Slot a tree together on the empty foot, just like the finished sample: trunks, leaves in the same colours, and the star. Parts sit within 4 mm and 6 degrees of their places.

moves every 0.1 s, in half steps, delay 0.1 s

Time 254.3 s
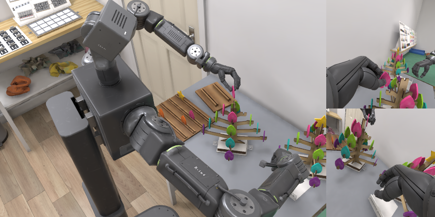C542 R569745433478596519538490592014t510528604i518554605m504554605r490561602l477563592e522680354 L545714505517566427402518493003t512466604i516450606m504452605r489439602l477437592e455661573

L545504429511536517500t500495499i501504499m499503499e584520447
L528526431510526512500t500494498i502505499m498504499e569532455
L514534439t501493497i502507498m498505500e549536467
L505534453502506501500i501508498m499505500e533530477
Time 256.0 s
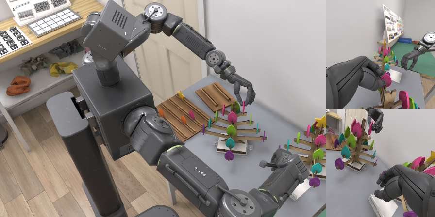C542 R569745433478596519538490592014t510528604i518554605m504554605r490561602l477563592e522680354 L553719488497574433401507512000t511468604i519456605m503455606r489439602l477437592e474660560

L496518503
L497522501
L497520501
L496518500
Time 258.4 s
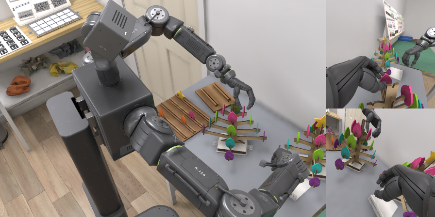C542 R569744434478596519538490592014t510528604i518554605m504554605r490561602l477563592e522680354 L553724489497575433401506512014t510472604i517445606m503446606r489439602l477437592e475663560

R493420544502504501500 L508480583
R491408568503506504500 L505486607507500499500
R490404587503510504500 L496490622511498497500e454518537
R489404603504512505500 L480494632515498497500e443502540
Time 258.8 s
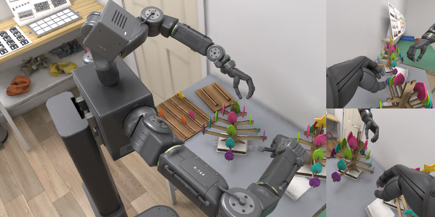C542 R569732441478595521540490591014t510528604i518554605m504554605r490561602l477563592e523678354 L554721503497576435401506512014t510472604i517445606m503446606r489439602l477437592e470666564

R488406612504516505500 L465496635518498496500
R487410615506516506500 L452496633521498495500
R487414620506518506500 L442496630522498496500
R482420624508520506500 L439498628524498497500e422490536
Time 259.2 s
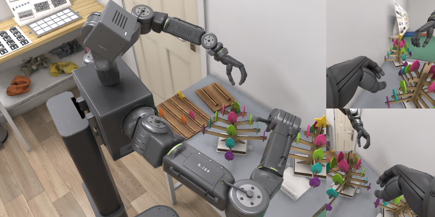C542 R567717459477594524548489587014t510528604i518554605m504554605r490561602l477563592e530680361 L549721524500582443401508511014t510472604i517445606m503446606r489439602l477437592e459666571

R477428626508520506500 L434498628524498497500e420488532
R464438628508522506500 L432498625525498495500e420486528
R452452629508522506500 L430500624525496495500
R436470625508522506500 L427502622525496495500
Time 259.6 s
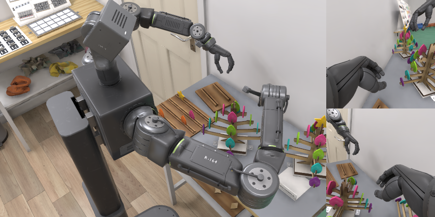C542 R564706479476592530558489581014t510528604i518554605m504554605r490561602l477563592e539681374 L539721545503589454401509511014t510472604i517445606m503446606r489439602l477437592e446664577

R423488620508522506500 L425504621524498497500
R411508609508522506500 L422508617524498497500
R400526599508522506500 L420514614524498497500e423506509
R393546583510522507500 L414526604522498496500
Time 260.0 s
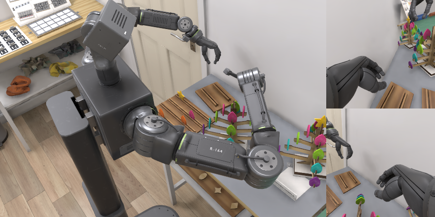C542 R552705498477590536567489573014t510528604i518554605m504554605r490561602l477563592e545684389 L528722565506594467401510510014t510472604i517445606m503446606r489439602l477437592e432665580

R388560570510522507500e500558581 L409536595520498497500
R386570557510520507500 L408546576517498498500
R387576551508520506500 L411552561514498499500
R390584546508520506500 L421548551512498499500
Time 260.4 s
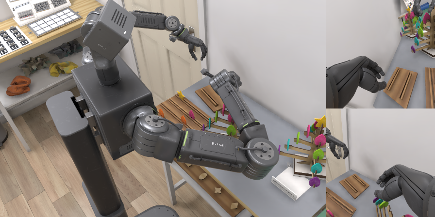C542 R532716511478588543577489563014t510528604i518554605m504554605r490561602l477563592e545696405 L512729581508597478401511510014t510472604i517445606m503446606r489439602l477437592e416668581

R393588543508518506500 L434538549509500500500
R398594539506518506500e453590568 L450526544
R404598535506516506500e448586561 L463514539503500499500
R419598529504514505500e445578548 L477506526
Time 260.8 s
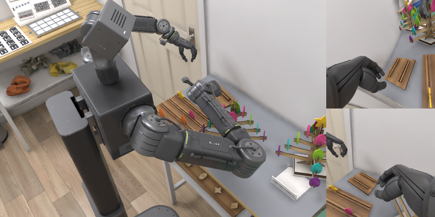C542 R518729518479586547582489556014t510528604i518554605m504554605r490561602l477563592e540707414 L504734588508598481401511511014t510472604i517445606m503446606r489439602l477437592e411670580

R433596524505510503500e448568534
R450588517504508502500
R465578511
R479564505
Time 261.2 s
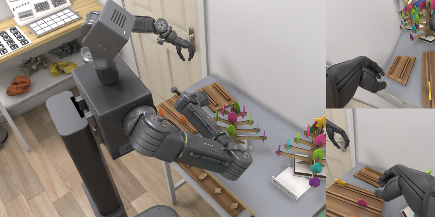C542 R508744522481584550586490551014t510528604i518554605m504554605r490561602l477563592e532718420 L502735591509598481401511510014t510472604i517445606m503446606r489439602l477437592e409671580

R488552501
R494532499
hold
hold
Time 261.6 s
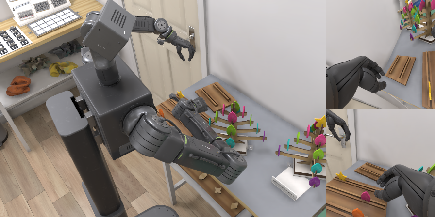C542 R506752523481584550586490550014t510528604i518554605m504554605r490561602l477563592e528723421 L502735591509598481401511510014t510472604i517445606m503446606r489439602l477437592e409671580

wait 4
R500498496 L500498496
L501498494
hold
hold
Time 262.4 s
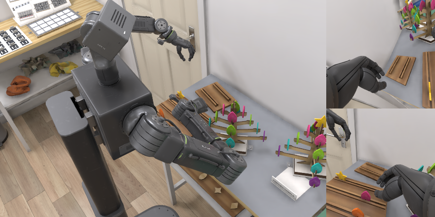C542 R506752523481584550586490550014t510528604i518554605m504554605r490561602l477563592e528723420 L502735591509598481401511510014t510472604i517445606m503446606r489439602l477437592e409671580

hold
hold
R495514504
R493530514
R487550525502500501500e480516521
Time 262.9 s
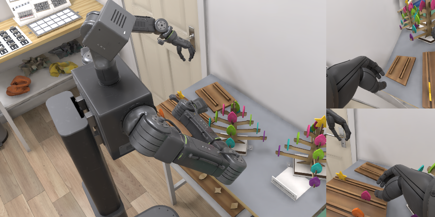C542 R506753523481584550586490550014t510528604i518554605m504554605r490561602l477563592e528723420 L502735591509598481401511510014t510472604i517445606m503446606r489439602l477437592e409671580

R486562531e474518527
R487566529e473518524
R491562522e474518520
R491552513e479516514
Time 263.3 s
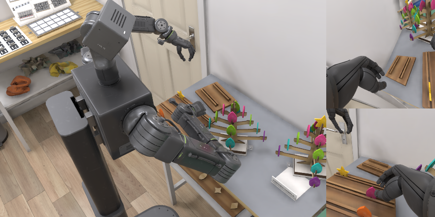C542 R504763528480584551586490550014t510528604i518554605m504554605r490561602l477563592e524726424 L502735591509598481401511510014t510472604i517445606m503446606r489439602l477437592e409671580

R494538506
R496522503
hold
hold
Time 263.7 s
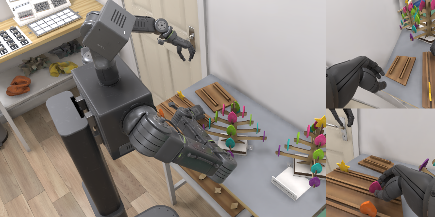C542 R503769530480584551586490550014t510528604i518554605m504554605r490561602l477563592e521728426 L502735591509598481401511510014t510472604i517445606m503446606r489439602l477437592e409671580

R499500497
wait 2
Rt500507500i500494500m500493500
hold
Ri500494500m500494500
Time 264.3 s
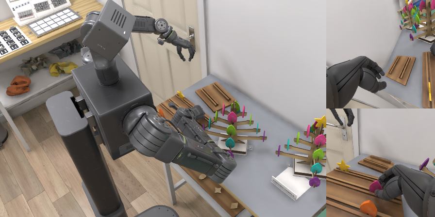C542 R503769530480584551586490550008t510531604i518552605m504551606r490561602l477563592e521729426 L502735591509598481401511510014t510472604i517445606m503446606r489439602l477437592e409671580

Ri500496500
Rt501503500m500497500
Rt501504499m500496499
Rt502506498i499497499m500496498
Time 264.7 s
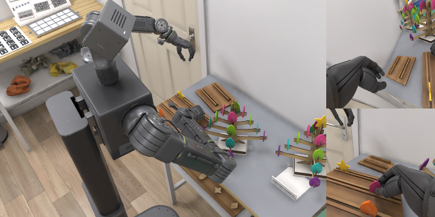C542 R503769530480584551586490550002t511533605i518548606m504548606r490561602l477563592e521729426 L502735591509598481401511510014t510472604i517445606m503446606r489439602l477437592e409671580

Rm500495497
Ri499496498
Rt501505497
hold
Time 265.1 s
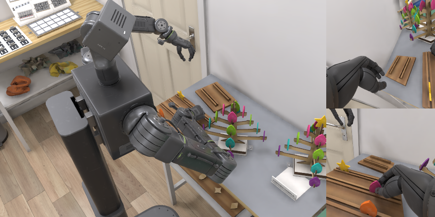C542 R503769530480584551586490550000t511533604i517547605m503547605r490561602l477563592e521729426 L502735591509598481401511510014t510472604i517445606m503446606r489439602l477437592e409671580

hold
hold
hold
R499496497
R499492497
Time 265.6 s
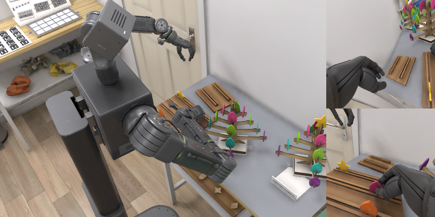C542 R503769530480584551586490550001t511533603i517546605m503546605r490561602l477563592e521729426 L502735591509598481401511510014t510472604i517445606m503446606r489439602l477437592e409671580

R499488497
R499484497
R499480497
R501474498
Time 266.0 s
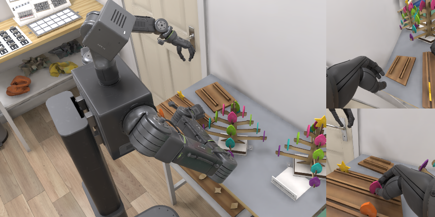C542 R503768530480584551586490550001t511533603i517546605m503546605r490561602l477563592e521728426 L502735591509598481401511510014t510472604i517445606m503446606r489439602l477437592e409671580

R502454496500498500500
R503430495500496500500e528472503
R508400493500488500500e545456501
R515380490500480500500e560440498
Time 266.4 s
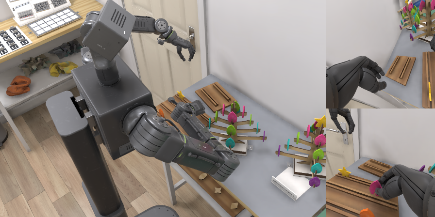C542 R503760530480584551585490551000t511533603i517546605m503546605r490561602l477563592e523726426 L502735591509598481401511510014t510472604i517445606m503446606r489439602l477437592e409671580

R523368483500472500500e572424488
R531364476500466500500e576412477
R542366468500462500500e578398460
R554374458500458500500e575390444
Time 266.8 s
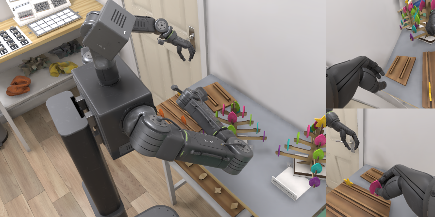C542 R507740527473584547577490563000t511533603i517546605m503546605r490561602l477563592e533716424 L502735591509598481401511510014t510472604i517445606m503446606r489439602l477437592e409671580

R568386448500456500500e566384426
R580398438500456500500e556384412
R594416430502458501500e540388403
R604432424502460501500e525402398
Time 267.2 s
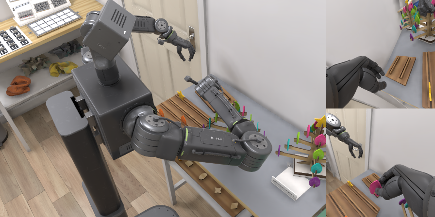C542 R517723519463585539560490579000t511533603i517546605m503546605r490561602l477563592e544699414 L502735591509598481401511510014t510472604i517445606m503446606r489439602l477437592e409671580

R609448422502464501500e511418406
R608458424504468502500
R601472429504472502500
R589486434504478502500
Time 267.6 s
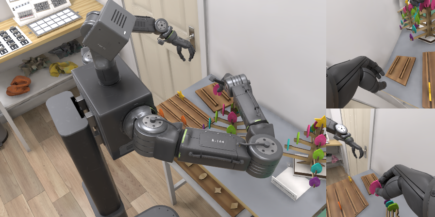C542 R534715507456584531543490590000t511533603i517546605m503545604r490561602l477563592e547685399 L502735591509598481401511510014t510472604i517445606m503446606r489439602l477437592e409671580

R573502444502486501500
R556518455
R536528470
R521530482
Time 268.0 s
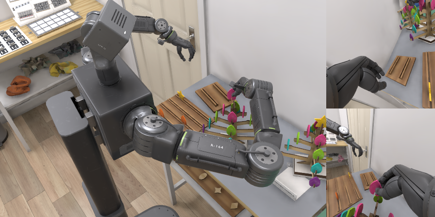C542 R545716499453584528536489593000t511533603i517546605m503545604r490561602l477563592e546684391 L502735591509598481401511510014t510472604i517445606m503446606r489439602l477437592e409671580

R507522490
hold
hold
hold
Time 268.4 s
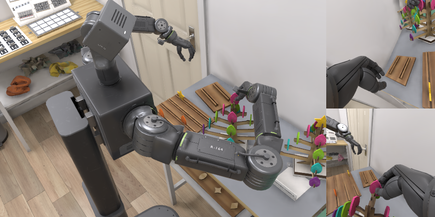C542 R547719497453584528536489593000t511533603i517546605m503545604r490561602l477563592e545686390 L502735591509598481401511510014t510472604i517445606m503446606r489439602l477437592e409671580

hold
R499498497505488498500
R500498496511478497500
R500500496511478497500
hold
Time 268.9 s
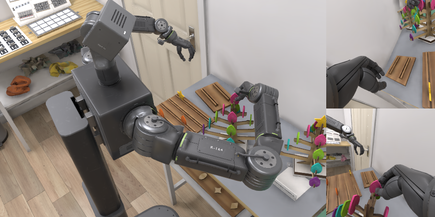C542 R547719497452583527528486595000t511533603i517546605m503545604r490561602l477563592e545688391 L502735591509598481401511510014t510472604i517445606m503446606r489439602l477437592e409671580

R499504497
R499510497
R499516497
R499520497
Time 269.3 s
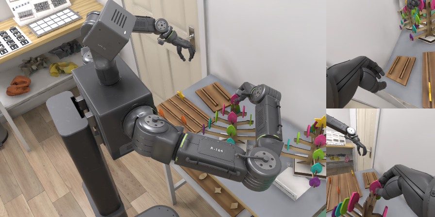C542 R547720497451583527526484595000t511533603i517546605m503545604r490561602l477563592e544689391 L502735591509598481401511510014t510472604i517445606m503446606r489439602l477437592e409671580

R499522497
R497520496
R496518498
R498514499
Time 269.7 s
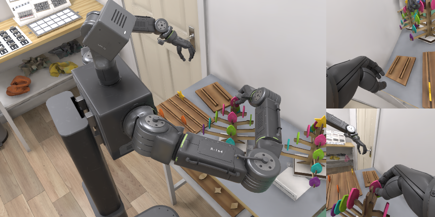C542 R547724497451583527526484595000t511533603i517546605m503546604r490561602l477563592e544690391 L502735591509598481401511510014t510472604i517445606m503446606r489439602l477437592e409671580

hold
R499504497
hold
hold
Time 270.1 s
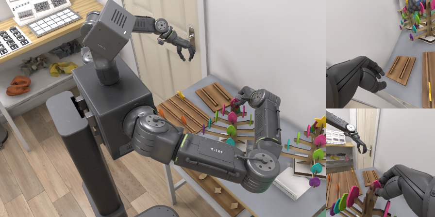C542 R547725497451583527526484595000t511533603i517546605m503545604r490561602l477563592e544691391 L502735591509598481401511510014t510472604i517445606m503446606r489439602l477437592e409671580

hold
Rt499490501i499506500m500507499
Rt499485502
Rt499482502i498506500m501507499
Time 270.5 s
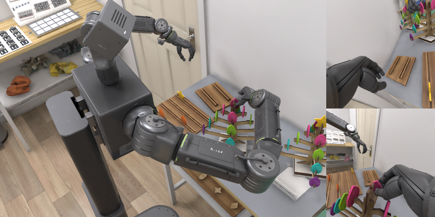C542 R547725497451583527526484595006t511529604i517549605m503548604r490561602l477563592e544691391 L502735591509598481401511510014t510472604i517445606m503446606r489439602l477437592e409671580

Rt500496501i500507500m500507501
Rt500506499i501503500m500503501
Rt501509499
Rt500507499m500499501
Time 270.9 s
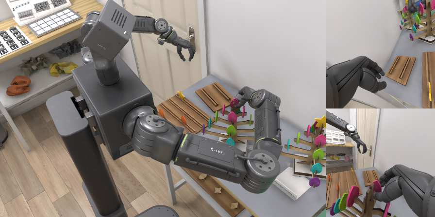C542 R547725497451583527526484595020t510523605i516555605m504555604r490561602l477563592e544691391 L502735591509598481401511510014t510472604i517445606m503446606r489439602l477437592e409671580

Ri501499501
Rt500502500
hold
hold
hold
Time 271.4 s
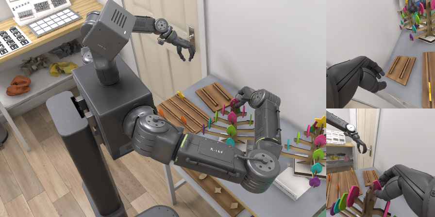C542 R547725497451583527526484595014t511528604i518554606m504554605r490561602l477563592e544691391 L502735591509598481401511510014t510472604i517445606m503446606r489439602l477437592e409671580

R507484495
R518466491
R534444491503502499500e508474502
R550430495505504498500
R570428501510506494500
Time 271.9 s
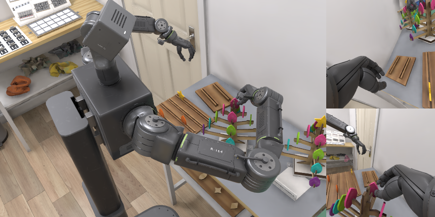C542 R550721496451583527526484595014t511528604i518554606m504554605r490561602l477563592e544690391 L502735591509598481401511510014t510472604i517445606m503446606r489439602l477437592e409671580

R585440502516508491500
R585474472520510488500
R578510433521512486500
R568538398519514485500
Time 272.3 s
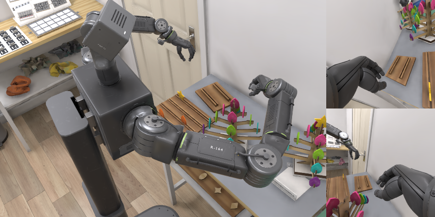C542 R562712497456583535529476593014t511528604i518554606m504554605r490561602l477563592e545687392 L502735591509598481401511510014t510472604i517445606m503446606r489439602l477437592e409671580

R557552379513514484500e459520415 L498496495
R547558373506512485500e458510417
R538562373497512485500e460498422
R527566376484510487500
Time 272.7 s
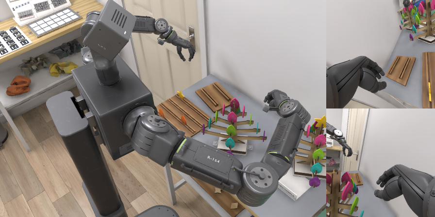C542 R573719480465582545533466588014t511528604i518554606m504554605r490561602l477563592e539691379 L502735590509598481401511510014t510472604i517445606m503446606r489439602l477437592e409671580

R515568377477510488500
R496570380469508490500
R477572386466506491500
R460568395465506493500
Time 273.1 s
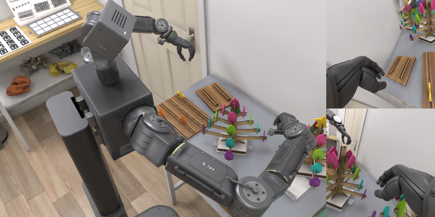C542 R577730460474589538536472589014t511528604i518554606m504554605r490561602l477563592e533689367 L502735590509598481401511510014t510472604i517445606m503446606r489439602l477437592e409671580

R455562406469504495500
R459552415477504497500
R469540422485502499500
R484530433491500500500
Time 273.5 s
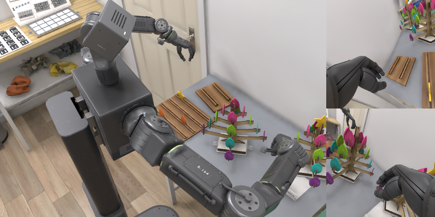C542 R571741444478595523538486591014t511528604i518554606m504554605r490561602l477563592e526684358 L502735590509598481401511510014t510472604i517445606m503446606r489439602l477437592e409671580

R494518443
R500510462
hold
hold
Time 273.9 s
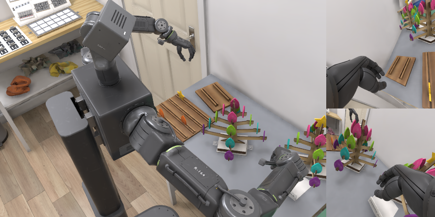C542 R569745434478596520538490592014t511528604i518554606m504554605r490561602l477563592e522681354 L502735590509598481401511510014t510472604i517445606m503446606r489439602l477437592e409671580

hold
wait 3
R497498501
hold
hold
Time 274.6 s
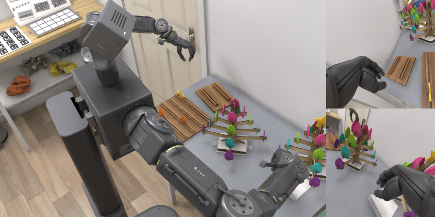C542 R569745434478596519538490592014t511528604i518554606m504554605r490561602l477563592e522681354 L502735590509598481401511510014t510472604i517445606m503446606r489439602l477437592e409671580

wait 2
R498500495 L500498496 B500501501
R498500490500502500500 L506498492 B500502502
R500498482 L511498488500502500500 B500504504
R503498477500504500500 L518500483 B500506505
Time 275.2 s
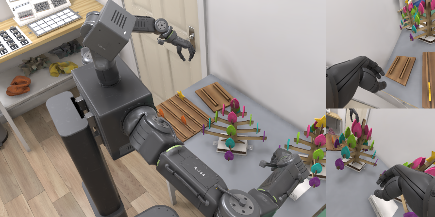C542 R569745434478596519538490592014t511528604i518554606m504554605r490561602l477563592e522681354 L502735590509598482401511510014t510472604i517445606m503446606r489439602l477437592e409671580

R505498469 L523500478500504500500 B499508507
R506500463500504500500 L528500472500504500500 B499509509
R506498454500504500500 L534498466500506500500 B499510510
R510498447500506500500 L539498460500506500500e539492507 B499512511
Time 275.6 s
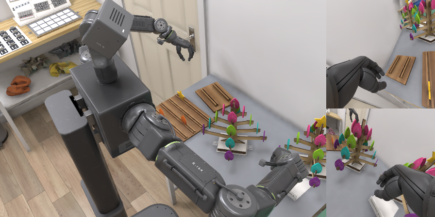C542 R569745435478596519538490592014t511528604i518554606m504554605r490561602l477563592e521679357 L501735591509598482401510510014t510472604i517445606m503446606r489439602l477437592e407671583

R513498441500506500500 L547498455500506500500e546490504 B499513512
R512500439500506500500 L548498453500506500500e549490506 B499514513
R512498434498508499500 L554498449501506498500e553490503 B499515514
R514498431498508499500 L556500446500508500500 B499516515
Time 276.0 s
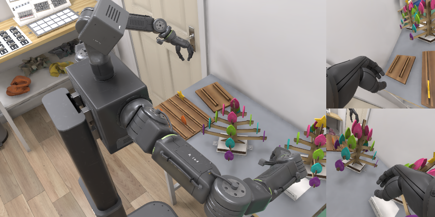C542 R569745435478596520537490592014t511528604i518554606m504554605r490561602l477563592e519676362 L500735592508598481401510509014t510472604i517445606m503446606r489439602l477437592e406669587

R514498426498508499500 L557500444501508498500 B499516515
R515500424500508500500 L559498443500508500500 B499516515
R516500423500508500500 L560498441501508498500 B499517515
R516498423500508500500 L560498441500508500500 B499517516
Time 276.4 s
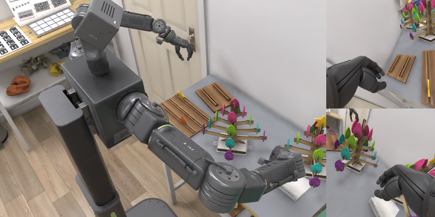C542 R568745436478596519537490592014t511528604i518554606m504554605r490561602l477563592e516672370 L500735592508598482401510509014t510472604i517445606m503446606r489439602l477437592e405668593

R515498424500508500500 L559500443500508500500e565490496 B499517516
R514498426500508500500 L557498444498508499500 B499516515
R513498428500508500500 L556498446499508497500 B499515514
R514498431500508500500 L555498448501508498500 B499514514
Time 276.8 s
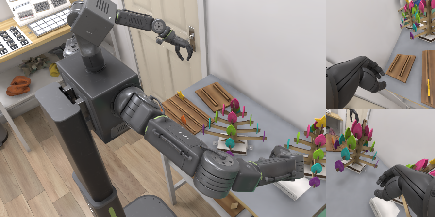C542 R568745437478596519537490592014t511528604i518554606m504554605r490561602l477563592e514669378 L500735593508598482401510509014t510472604i517445606m503446606r489439602l477437592e405667597

R513498432 L552498448500506500500 B499514513
R512500439500506500500 L548498453500506500500 B499513512
R511498445498506499500 L542498459500506500500 B499512510
R510498451498506499500 L538498463e545496492 B499510509
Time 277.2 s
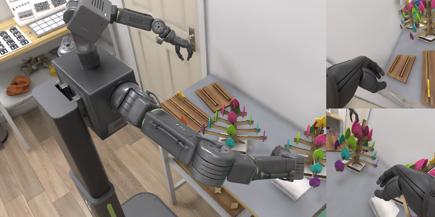C542 R569745436478595520537490592014t511528604i518554606m504554605r490561602l477563592e512668385 L500735592508598482401510509014t510472604i517445606m503446606r489439602l477437592e405666600

R507498456 L533498468501504498500e540492492 B499509508
R506500463500504500500 L527498471501504498500 B500507507
R504500471 L521500477 B500505505
R502500479 L515500485 B500503504
